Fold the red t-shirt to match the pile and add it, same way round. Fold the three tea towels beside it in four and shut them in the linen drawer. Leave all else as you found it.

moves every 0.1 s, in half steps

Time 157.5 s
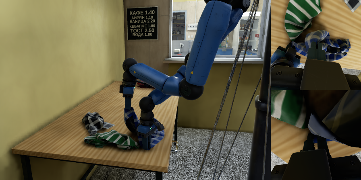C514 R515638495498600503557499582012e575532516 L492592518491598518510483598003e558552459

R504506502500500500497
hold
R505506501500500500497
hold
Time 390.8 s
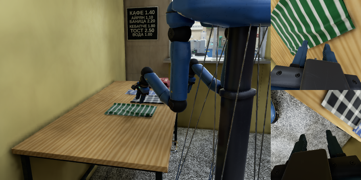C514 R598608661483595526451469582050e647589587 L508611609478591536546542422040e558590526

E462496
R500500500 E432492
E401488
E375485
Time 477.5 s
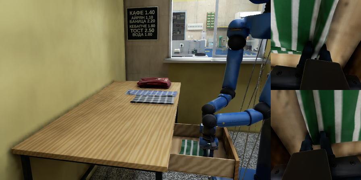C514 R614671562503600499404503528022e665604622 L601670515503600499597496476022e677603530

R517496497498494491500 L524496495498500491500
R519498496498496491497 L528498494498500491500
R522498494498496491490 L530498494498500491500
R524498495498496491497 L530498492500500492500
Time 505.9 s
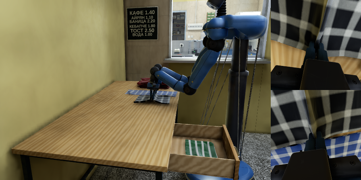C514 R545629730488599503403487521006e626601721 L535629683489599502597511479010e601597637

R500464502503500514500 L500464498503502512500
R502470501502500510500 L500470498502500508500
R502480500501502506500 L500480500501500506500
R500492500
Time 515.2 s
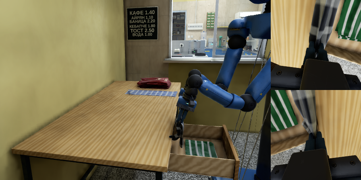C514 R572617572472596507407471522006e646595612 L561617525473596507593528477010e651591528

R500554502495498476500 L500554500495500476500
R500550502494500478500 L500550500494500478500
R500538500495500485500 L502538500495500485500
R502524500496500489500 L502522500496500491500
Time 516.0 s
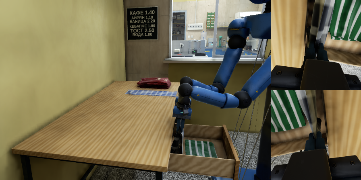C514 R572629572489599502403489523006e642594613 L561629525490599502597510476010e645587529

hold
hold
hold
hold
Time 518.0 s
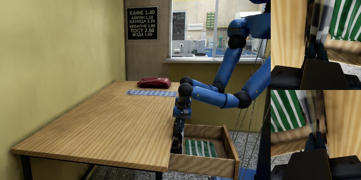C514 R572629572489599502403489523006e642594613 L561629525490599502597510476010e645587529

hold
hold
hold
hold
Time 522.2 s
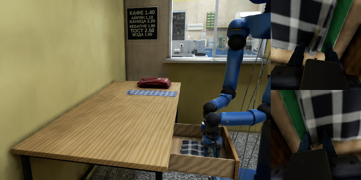C514 R616668562502600500403502523037e666604622 L605667514503600499598497481050e682605530

R524496495497500493500 L524496495499500494500
R519494496497500493500 L517494495499502494500
R513492497499500494500 L513492498497502493500
R506488499 L506488499499502496500
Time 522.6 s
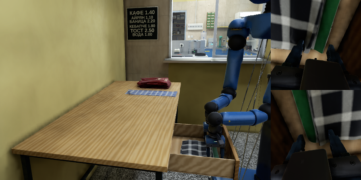C514 R620667561507600499403507523059e667604623 L609666513507600498598492480060e683605530

R502482500 L502482500
R500472500 L500472500
R500462500500500502500 L500462500500502502500
R500458500501498504500 L500458500501502504500
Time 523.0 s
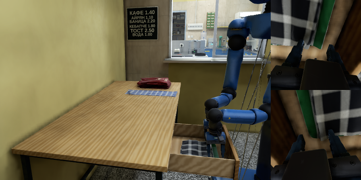C514 R620661561507600498403507523059e667604623 L609660513507600498597492479060e683605530

R496456501501498504500 L496456501501500504500
R486452507501496506500 L485452505503496507500
R474448517502494509500 L472448509502496509500
R463446523502492511500 L459446512502496509500
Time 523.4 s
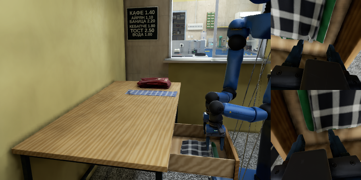C514 R617650562502600500402502520059e667604623 L606650514502600499598498480060e682605530

R458448524502494509500 L454448513502496509500
R467460520503496507500 L463460511501496506500
R477474514 L478474508501498504500
R490488508502498502500 L489486502
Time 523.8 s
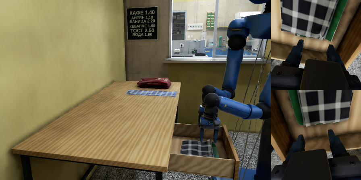C514 R610641567497600501401497517059e665604622 L598641516497600501598503483060e676603529

L498496500
hold
R500500500
R498498502500500500512 L500498502500498500512
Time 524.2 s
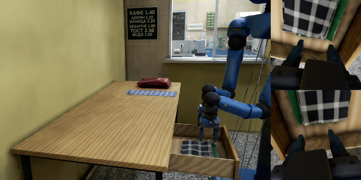C514 R610641567496600501401496516059e665604622 L598640516497600501598503483060e676603529

R493490513497496504500 L499492514500494502500
R486478530496492507500 L496482532501488504500
R471466553496486511500 L490468557502480509500
R451456568493480515500 L484458578503472513500
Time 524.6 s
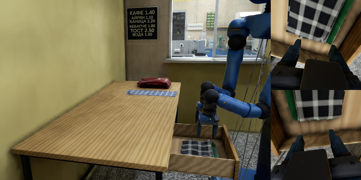C514 R606636574491600498401491510070e667605626 L597636523493600501599507492072e676603531

R433458560493476513500 L476460589504470511500
R416468542498474510500 L467468591503474507500
R404478531504474503500 L458476585504478503500
R405484526504474499500 L455482579504482499500
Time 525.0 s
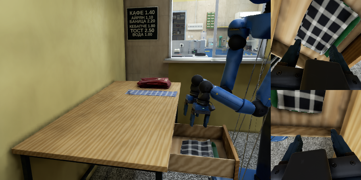C514 R589629585485599493402485491071e659603626 L590629543487599501598513512072e671601536

R425490519504480499500 L463490560502488498500
R451496512502488500500 L476494536500492500500
R478496506 L491496516
R496496501 L499498504
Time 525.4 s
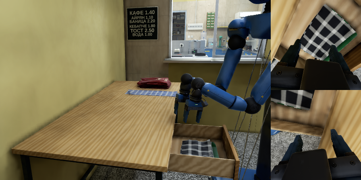C514 R576628588487599493403486480071e650600624 L584628552488599500597512519072e665599540

L500498500
R500500498502500500500
hold
hold
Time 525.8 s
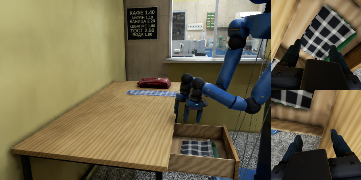C514 R576628587487599494403486480071e650600624 L584627552487599501597512519072e665599540

hold
B499495497
B498485491
B497474484
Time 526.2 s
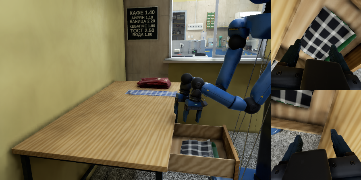C514 R576628591486599495403486481071e651600627 L584627555487599501598512518072e664599543

B495465478
B493457473
B492452469
L502498502500500500500 B492449467
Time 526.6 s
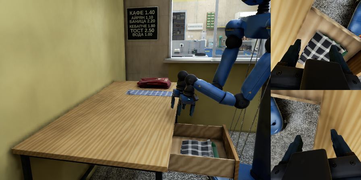C514 R576628621486599496402486489071e653600650 L580627585488599502599512510072e660599565

R502498500 B492447467
B492448467
B492451468
B493455471
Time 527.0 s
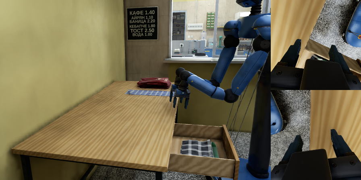C514 R579628658486599497401486499071e659600679 L580627622488599503599512500072e657599594

B494462475
B496470480
B497480487
L500500494 B499490494
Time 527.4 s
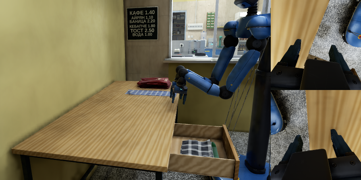C514 R584628681485599497401486506071e664600697 L582627645488599504599512494072e657599612

B501496498
B505494498
B510487495
B516479492
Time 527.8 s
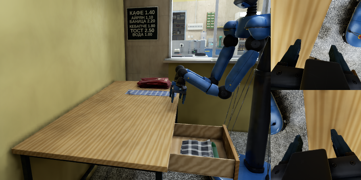C514 R582627683485599499401485506071e663600700 L580627647488599505599512493072e655599615

B521473490
B525467489
B528463487
L500500498 B530460486
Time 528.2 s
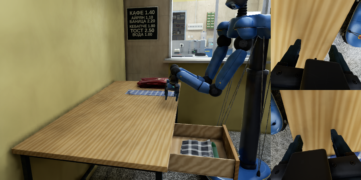C514 R574628704485599499402486510071e655600717 L570627668488599505599512489072e644599632

B532458485
B534455484
B535453483
B535453483
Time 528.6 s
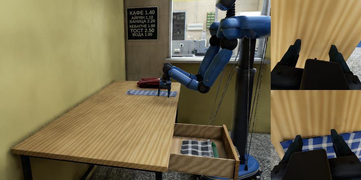C514 R563628731485599499402486515071e645600740 L558627695489599505598512485072e630599656

B535455484
B533457484
B530460485
B528464487
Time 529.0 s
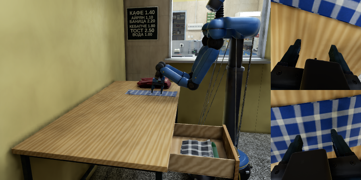C514 R554628759486599500403486520071e636600764 L547628724489599506597512480072e617599681

B525468489
B521473490
B516479492
B511486495
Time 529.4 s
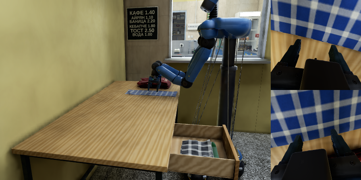C514 R548628778486599500404486523071e631600779 L541628742489599506597512477072e609599697

B506493497
hold
hold
hold
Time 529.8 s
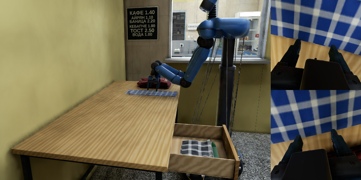C514 R548628780485599500404486523071e630600782 L540627744489599506596512476072e608599699

hold
hold
R494506501500500498500 L493506506500500498500
R488512501499500494500 L487512507497500497500
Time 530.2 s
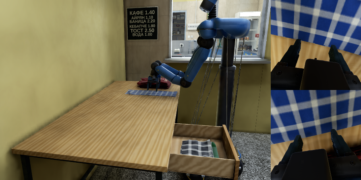C514 R548628780486599500404486523071e630600782 L539628745490599506596512476072e607598699

R480518501500502490500 L480520511496502493500
R473524500499502488500 L475526514495502489500
R475530500499502486500 L477528514495502487500
R484528502499502486500 L484528512493502489500
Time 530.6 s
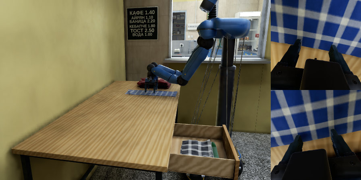C514 R543634780495600500403496524071e622596782 L534633747497600502597503475072e601594703

R494524501500500490500 L493524506496500493500
R500518500 L500518500500500498500
R502512500 L502512500
R500508500 L502508500
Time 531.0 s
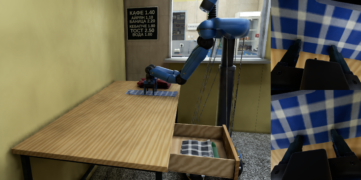C514 R542638780500600499403500524071e620595782 L533638748500600501597500474072e599593705

hold
hold
R500504500500500500497 L500504500500500500497
hold
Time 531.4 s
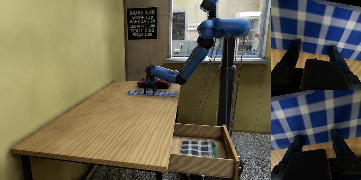C514 R542638780500600500403500524072e620595782 L534638748500600501597500474072e599593704

hold
hold
hold
R500506500500500500497 L500504500500500500497
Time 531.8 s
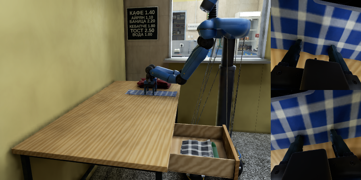C514 R542638780500600500403500524066e620595782 L534638748500600500597500474066e599593705

hold
R500504500500500500497 L500504500500500498497
hold
R500506500500500500497 L500504500500500500497
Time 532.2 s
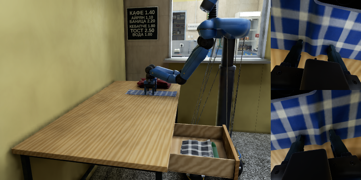C514 R542638780500600500403500524061e620595782 L533638748500600500597500475061e599593705

L500504500
R502504500500500500497 L500504500500500500497
hold
R500506500500500500497 L500504500502500500497
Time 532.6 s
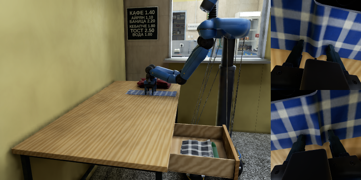C514 R542638780500600500403500524055e620595782 L533638748500600500597500474055e599593705

hold
R500504500500500500497 L500504500500500500497
hold
R500506500500500500497 L500504500500500498497
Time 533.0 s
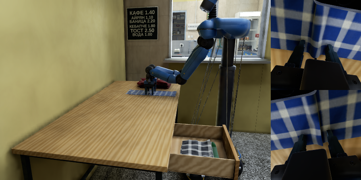C514 R542638780500600500403500524050e620595782 L534638748500600500597500475050e599593705

hold
R500504500500500500497 L500504500500500500497
hold
R500506500500500500497 L500504500500500500497
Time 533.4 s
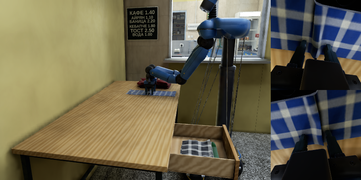C514 R542638780500600500403500524044e620595782 L533638748500600500597500475044e599593705

hold
R500504500500500500497 L500504500500500500497
hold
R500506500500500500497 L500504500500500500497
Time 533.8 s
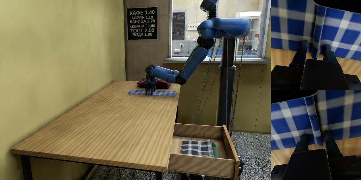C514 R542638780500600500403500524039e620595782 L533638748500600500597500475039e599593705

hold
R500504500500500500497 L500504500500500498497
hold
R500506500500500500497 L500504500502500500497
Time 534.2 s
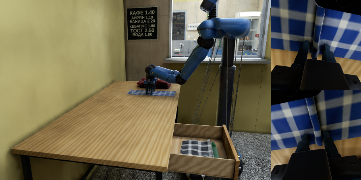C514 R542638780500600500403500524034e620595782 L533638748500600500597500475034e599593705

hold
R500504500500500500497 L501504498500500500497
hold
R500506500500500500497 L500504500500500500497
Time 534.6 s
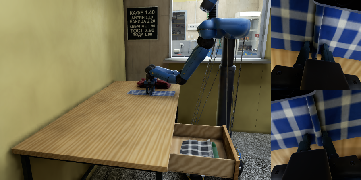C514 R541638780499600500403500524029e620595782 L534638748500600501597500475028e599593704

hold
R502504500500500500497 L500504500500500498497
hold
R500506500500500500497 L500504500500500500497
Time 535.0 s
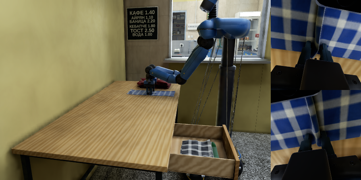C514 R542638780499600500403499524024e620595782 L533638748500600500597500475023e599593705

hold
R500504500500500500497 L502504500500500500497
hold
R500506502500500500497 L500504500500500500497
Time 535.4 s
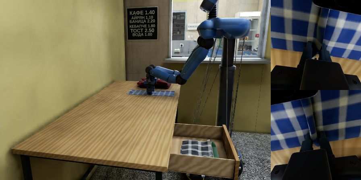C514 R541638780499600500403499524019e620595782 L534638748500600500597500475018e599593705

hold
R500506500500500498497 L500504500500500498497
hold
R502506501500500500497 L500504500500500500497
